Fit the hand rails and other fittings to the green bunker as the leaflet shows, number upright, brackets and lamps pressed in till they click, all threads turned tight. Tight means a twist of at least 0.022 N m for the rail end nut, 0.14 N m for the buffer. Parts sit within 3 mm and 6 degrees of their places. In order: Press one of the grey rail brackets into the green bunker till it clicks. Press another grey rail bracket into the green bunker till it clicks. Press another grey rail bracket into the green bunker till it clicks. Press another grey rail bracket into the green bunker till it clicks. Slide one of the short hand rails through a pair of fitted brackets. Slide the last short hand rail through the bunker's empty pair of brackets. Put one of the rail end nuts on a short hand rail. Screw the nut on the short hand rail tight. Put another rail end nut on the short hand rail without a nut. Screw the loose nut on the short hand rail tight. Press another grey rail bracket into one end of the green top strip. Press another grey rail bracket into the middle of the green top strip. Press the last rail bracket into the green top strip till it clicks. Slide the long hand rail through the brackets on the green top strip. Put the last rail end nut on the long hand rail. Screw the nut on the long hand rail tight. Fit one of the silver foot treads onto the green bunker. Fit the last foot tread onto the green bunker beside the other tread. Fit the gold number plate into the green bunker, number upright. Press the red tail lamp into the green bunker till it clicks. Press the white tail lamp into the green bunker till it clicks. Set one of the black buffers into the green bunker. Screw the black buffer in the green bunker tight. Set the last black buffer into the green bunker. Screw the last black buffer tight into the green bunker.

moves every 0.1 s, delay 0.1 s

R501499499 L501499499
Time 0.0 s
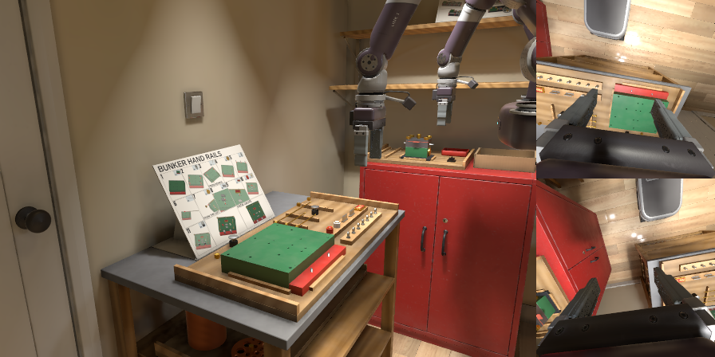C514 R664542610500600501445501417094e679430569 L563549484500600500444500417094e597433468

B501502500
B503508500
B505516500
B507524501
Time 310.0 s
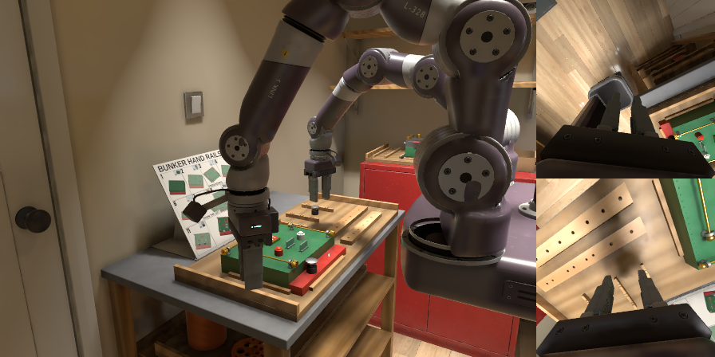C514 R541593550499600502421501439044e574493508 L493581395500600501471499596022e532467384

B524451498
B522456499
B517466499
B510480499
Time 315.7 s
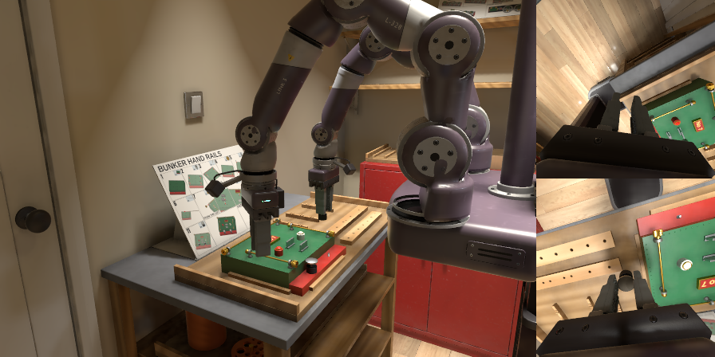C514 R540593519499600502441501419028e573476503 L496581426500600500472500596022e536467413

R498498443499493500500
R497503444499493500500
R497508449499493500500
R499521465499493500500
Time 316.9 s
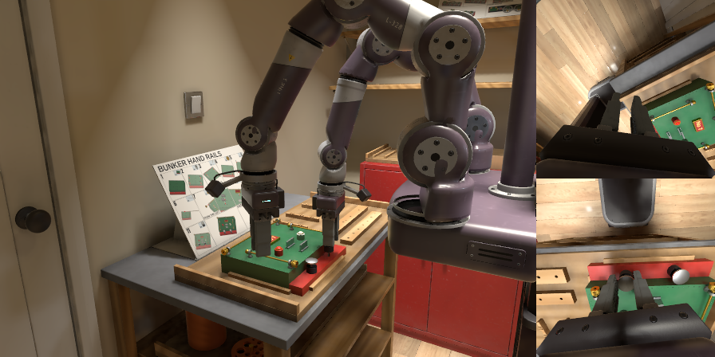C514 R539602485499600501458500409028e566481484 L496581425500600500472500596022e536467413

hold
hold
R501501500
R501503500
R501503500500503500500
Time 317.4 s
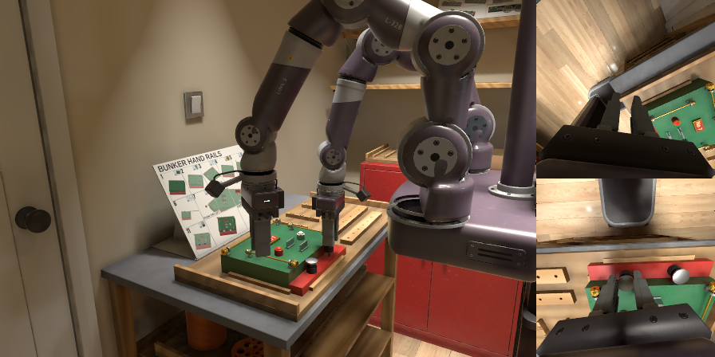C514 R539603485499600501458500409028e566481484 L496581425500600500472500596022e536467413

R501502500500505500500
R501502500500506501500
R501503500500508501500
R501503500500508500500
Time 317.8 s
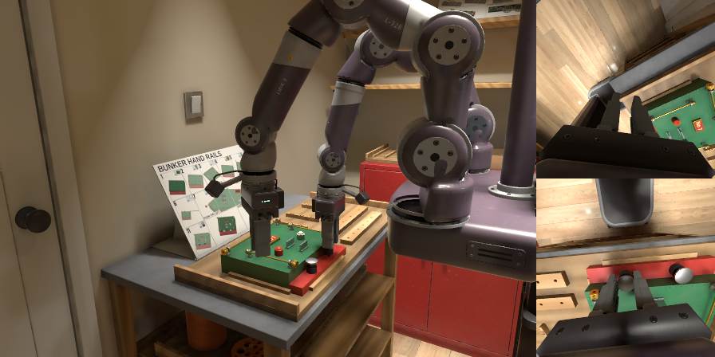C514 R539604485499600501453500412028e565482484 L496581425500600500472500596022e536467413

R501502500500508500500
R501501500500507500500
R500502500500505501500
R500502500500503501500
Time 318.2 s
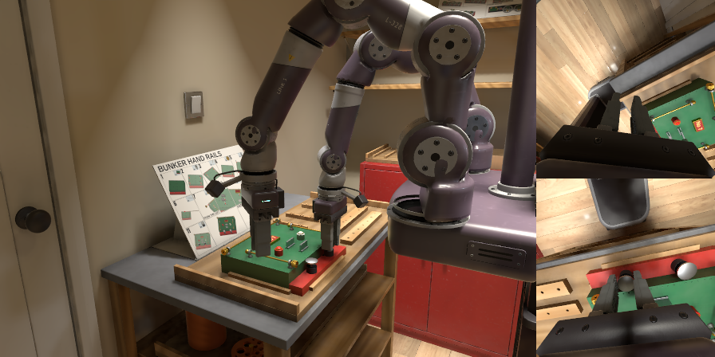C514 R539605485500600501442500418028e565483484 L496581425500600500472500596022e536467413

hold
hold
R501501500
R501500499499500500510
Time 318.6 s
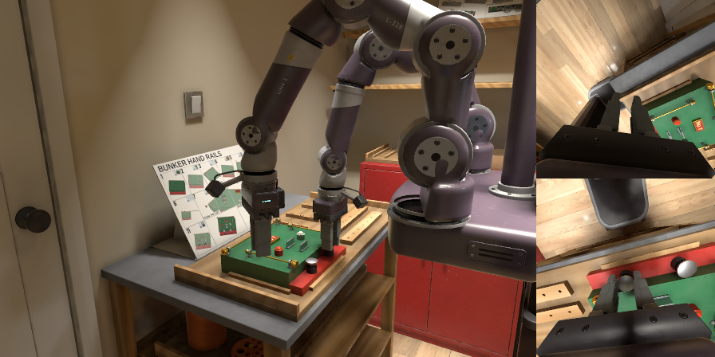C514 R539605485499600501440500420028e565483484 L496581425500600500472500596022e536467413

hold
R502500499500499500500
R505501497500496500500
R508502496500493500500
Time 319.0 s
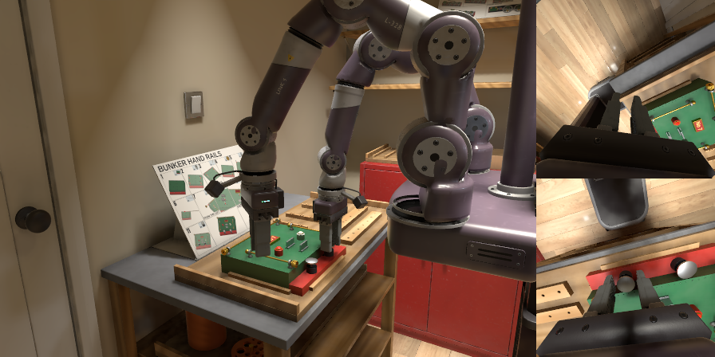C514 R539606485499600500441500419038e565483484 L496581425500600500472500596022e536467413

R507501498500495500492
R504500502
R496500507
R489500510
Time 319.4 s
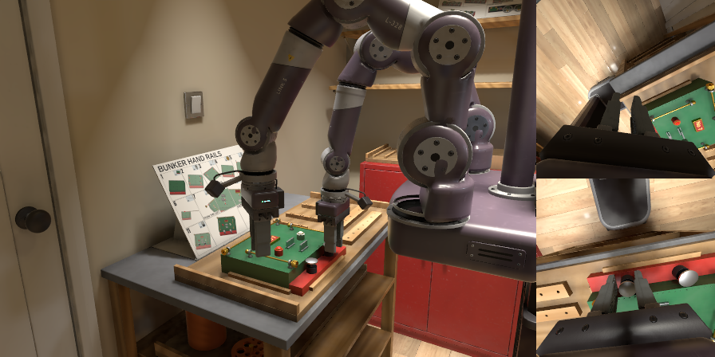C514 R541606484499600500446500416031e565483483 L496581425500600500472500596022e536467413

R490500506
R496500499
R505499492
R512499489
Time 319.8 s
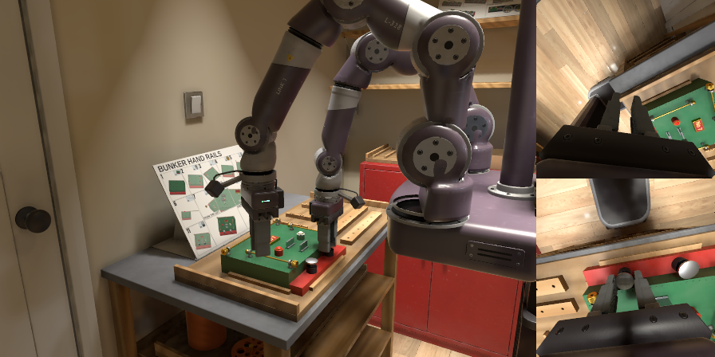C514 R537607486500600500445500416031e563485484 L496581426500600500472500596022e536467413

R512499493
R507499500
R497499507
R489499511
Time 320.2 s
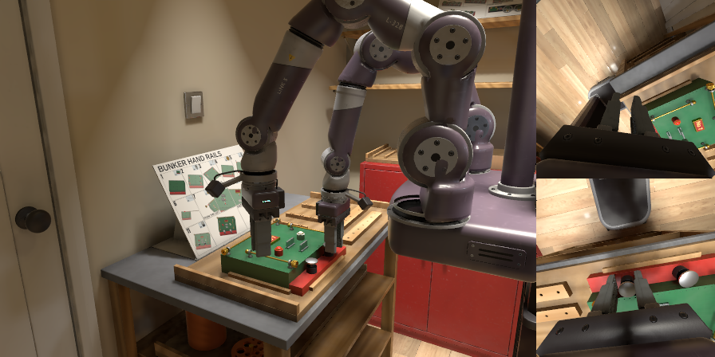C514 R541606484499600500446500416031e565484483 L496581425500600500472500596022e536467413

R489499507
R495500499
R505499492
R513499489
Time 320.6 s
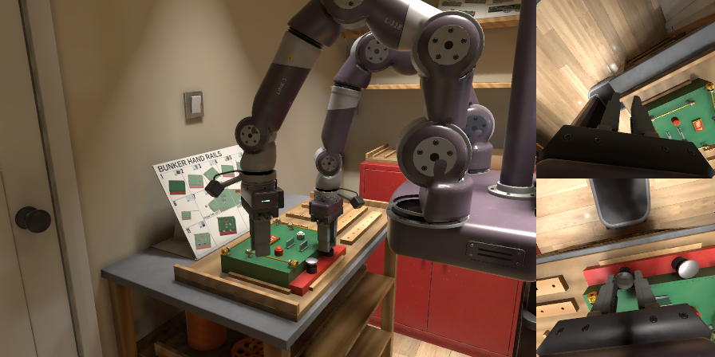C514 R538606486500600500445500416031e563484484 L496581426500600500472500596022e536467413

R512499493
R506499500
R497499507
R489500510
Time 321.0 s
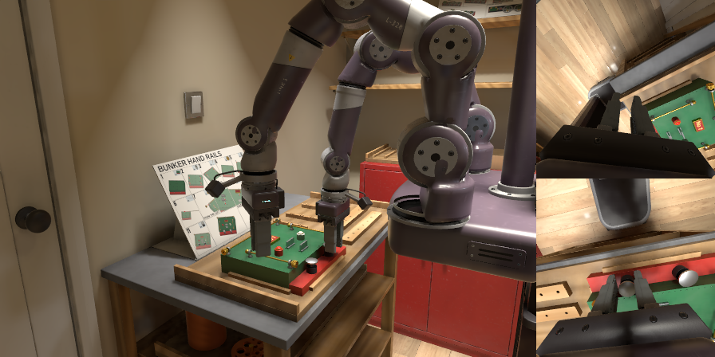C514 R541606484499600500445500416031e565483483 L496581425500600500472500596022e536467413

R490500506
R496500499
R505499492
R513499489
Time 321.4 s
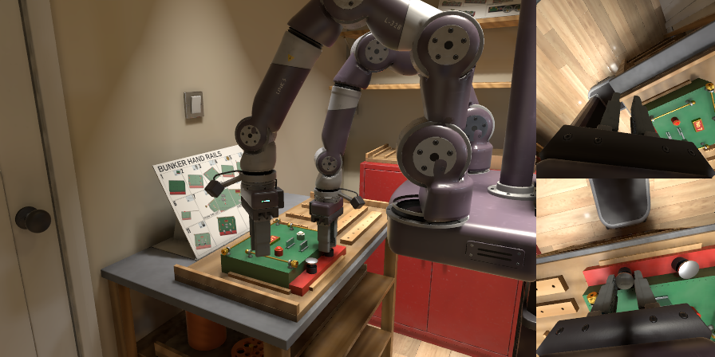C514 R538607486500600500445500416032e563485484 L496581426500600500472500596022e536467413

R512498493
R506499500
R497499507
R489500511
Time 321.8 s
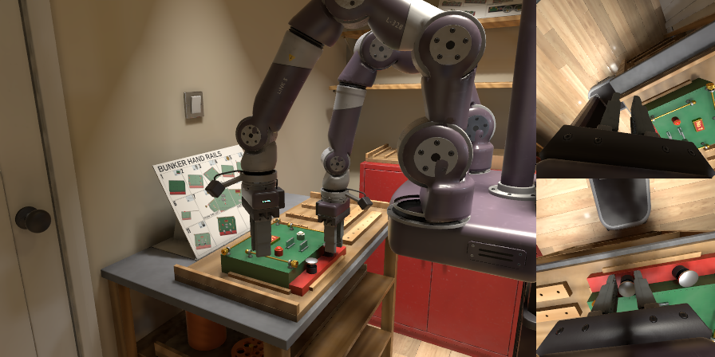C514 R541606484499600500445500416031e565483483 L496581425500600500472500596022e536467413

R489500506
R495500499
R506499492
R513499489
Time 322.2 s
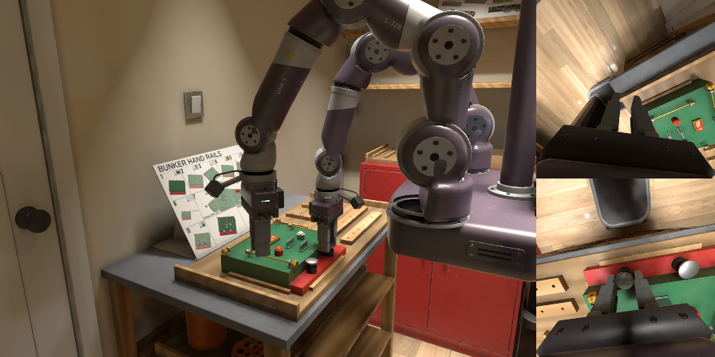C514 R538607486500600500445500416032e563485484 L496581426500600500472500596022e536467413

R512499493
R506499500
R497499507
R489499511
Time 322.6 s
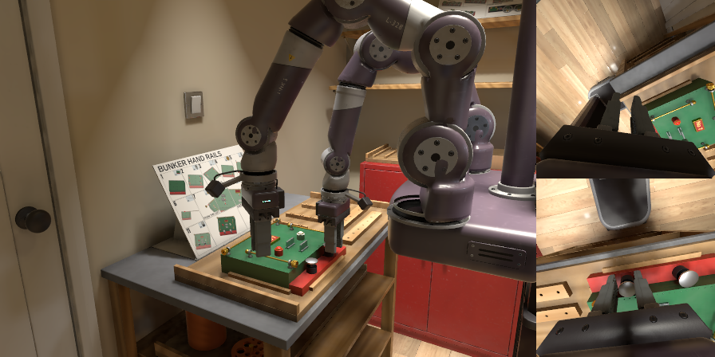C514 R541606484499600501445500416030e565484483 L496581425500600500472500596022e536467413

R489499506
R495499499
R506499492
R512499489
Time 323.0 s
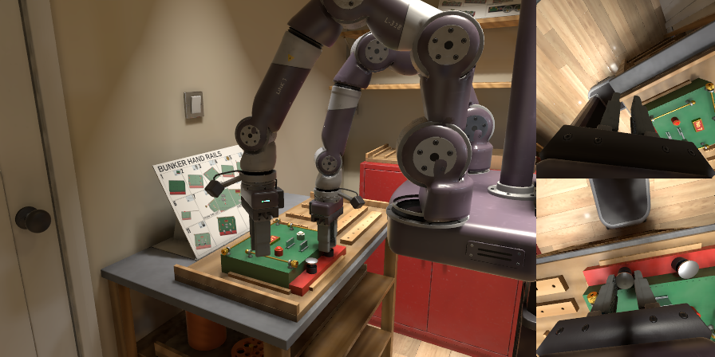C514 R538606486500600500445500416032e563484484 L496581426500600500472500596022e536467413

R510499490
hold
hold
hold
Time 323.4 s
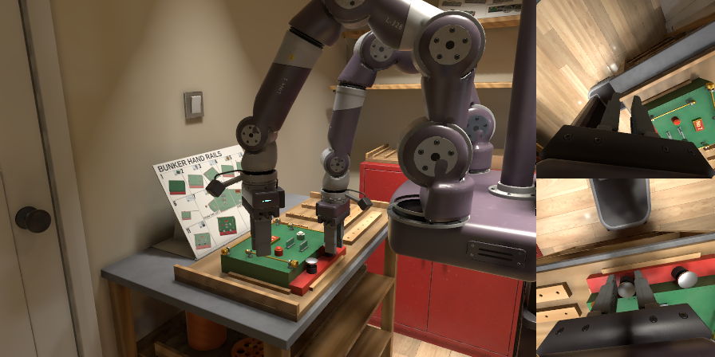C514 R541606483500600501445500416032e564484482 L496581426500600500472500596022e536467413

R501499501
R501499504
R496499508
R490499510
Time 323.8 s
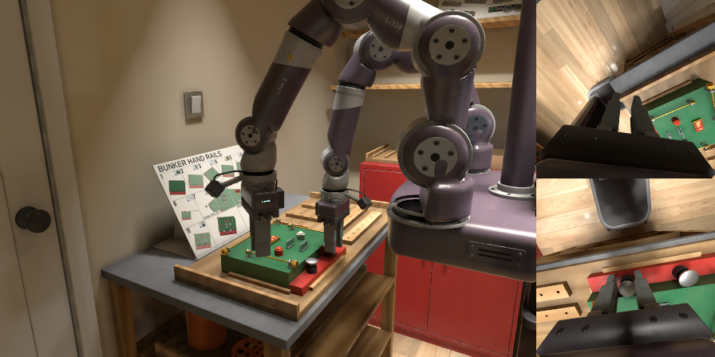C514 R541606484500600500445500416031e565483483 L496581425500600500472500596022e536467413

R490499506
R495500499
R505500492
R512499489
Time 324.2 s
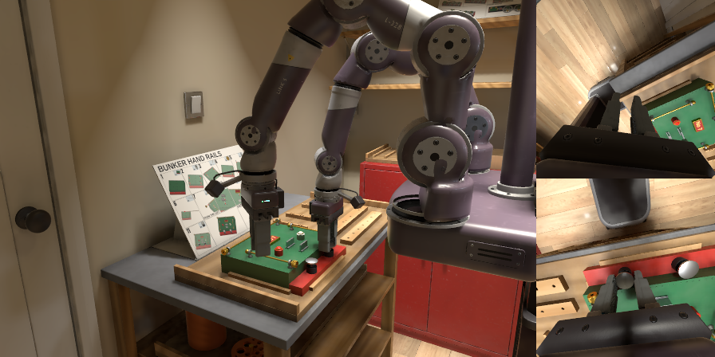C514 R538606486500600500445500416032e563484484 L496581426500600500472500596022e536467413

R512499493
R506499500
R497499507
R489500510
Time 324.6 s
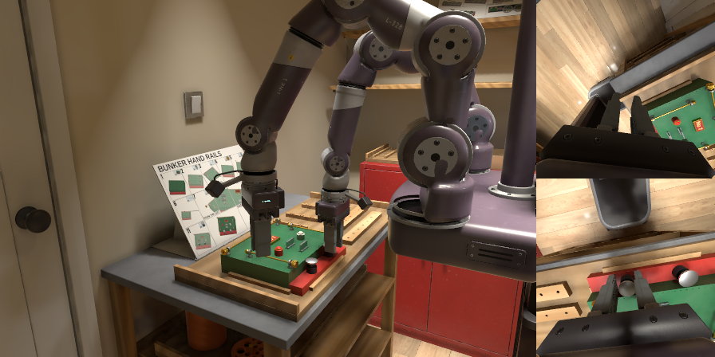C514 R541606484499600501445500416031e565483483 L496581425500600500472500596022e536467413

R490500506
R496500499
R505499492
R512499489
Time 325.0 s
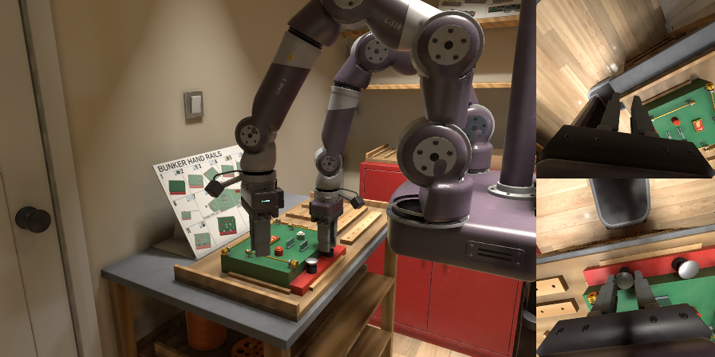C514 R537607486500600500445500416031e563484484 L496581426500600500472500596022e536467413

R512499493
R507499500
R497499507
R489499510
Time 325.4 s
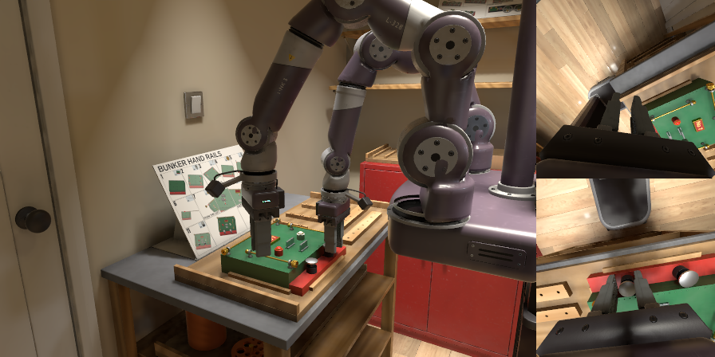C514 R541606484499600500446500416031e565484483 L496581425500600500472500596022e536467413

R490499506
R495500499
R505499492
R513499489
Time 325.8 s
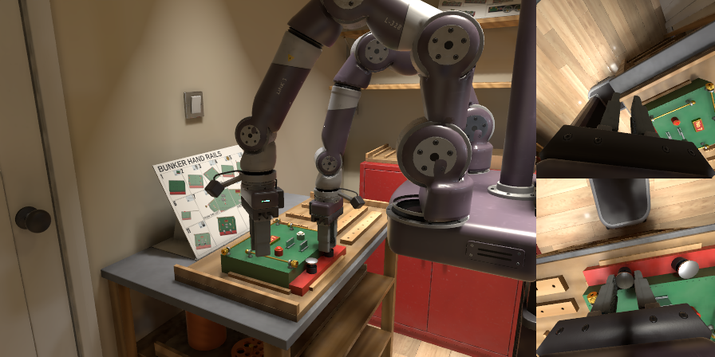C514 R538606486500600500445500416032e563484484 L496581426500600500472500596022e536467413

R512499493
R506499500
R497499507
R489500511
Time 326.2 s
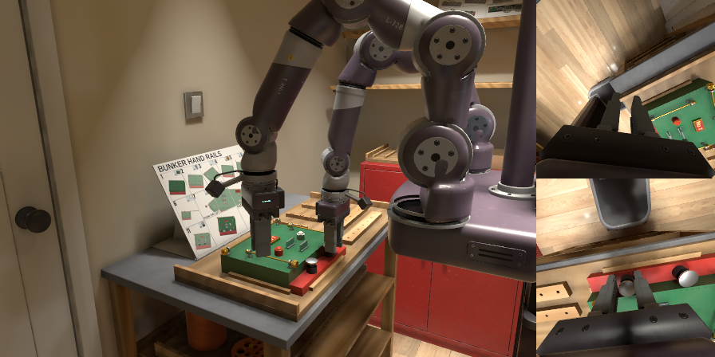C514 R541606484499600500445500416031e565483483 L496581425500600500472500596022e536467413

R490500506
R496500499
R505499492
R512499489
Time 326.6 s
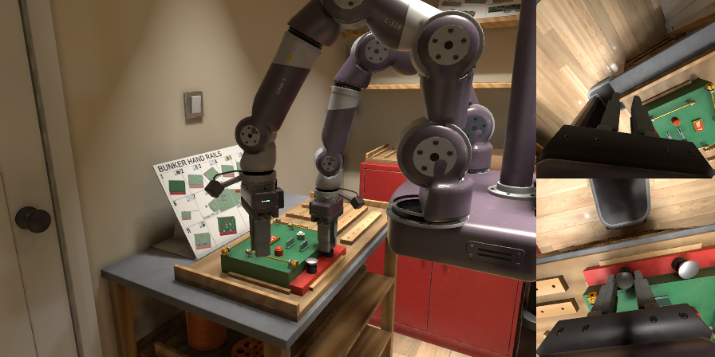C514 R538606486500600500445500416032e563484484 L496581426500600500472500596022e536467413

R512499493
R506499500
R497499507
R489499511
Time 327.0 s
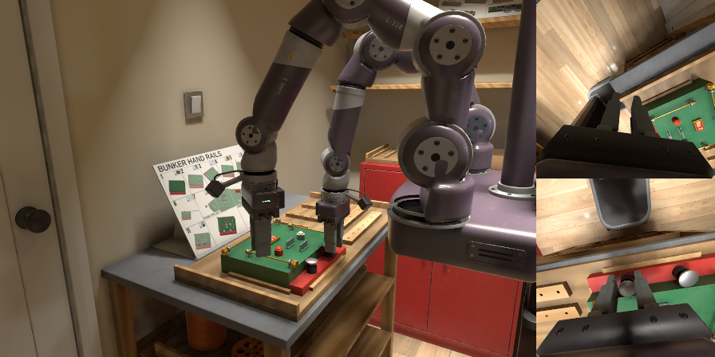C514 R541606484499600501445500416030e565483483 L496581425500600500472500596022e536467413

R490499506
R495500499
R505499492
R512499489
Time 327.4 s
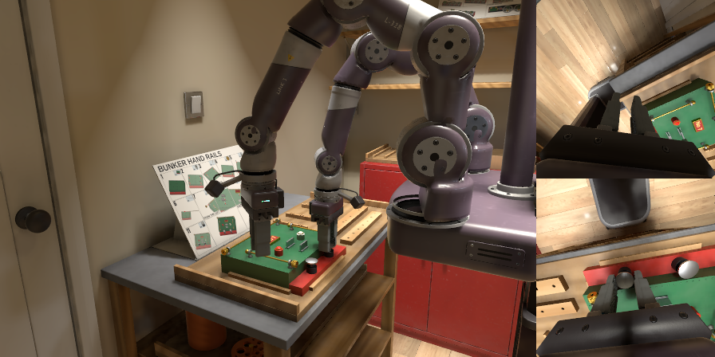C514 R538606486500600500445500416031e563484484 L496581426500600500472500596022e536467413

R512499493
R506499500
R497499507
R489500511
